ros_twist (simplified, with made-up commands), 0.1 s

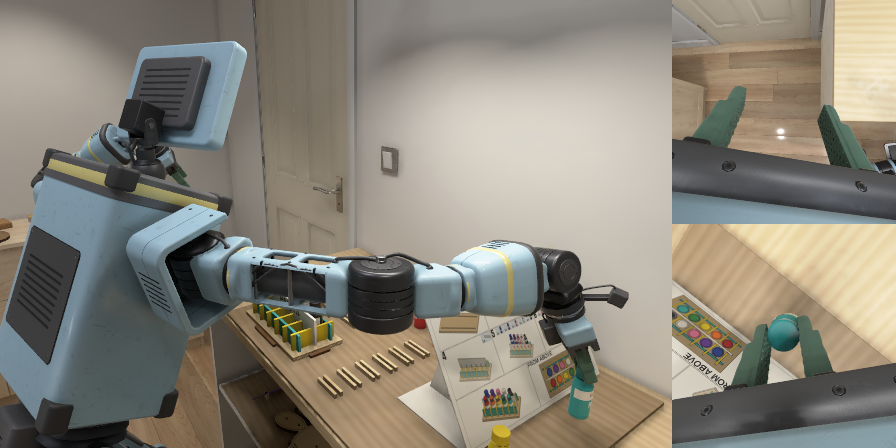R 461 -794 148, 23 -32 -92, -82 -57 0, 27. L 414 395 339, 57 0 -82, -41 -86 -29, 70. Base. Camera -354 -932 651, 71 63 -30, 66 -75 -1

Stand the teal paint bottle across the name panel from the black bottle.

right_twist: {linear: {x: 0.014, y: 0.024, z: 0.187}, angular: {x: 0.00, y: 0.00, z: 0.00}}
right_gripper: {position: 0.000}
left_twist: {linear: {x: 0.000, y: 0.000, z: 0.000}, angular: {x: 0.00, y: 0.00, z: 0.00}}
left_gripper: {position: 0.070}
cmd_vel: {linear: {x: 0.000, y: 0.000}, angular: {z: 0.00}}
